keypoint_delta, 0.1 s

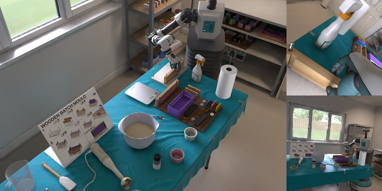R 248 1352 1815, 3 100 -1, 81 -3 -58, 31, tips 14 24 124, 23 70 126, 6 70 125, -10 41 61, -22 40 56. Base. Camera 1434, 0 67 74, 100 0 0

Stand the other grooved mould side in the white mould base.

R500500500503500497496501502t500500500i500500500m500500500r500500503l500500502 B500500500
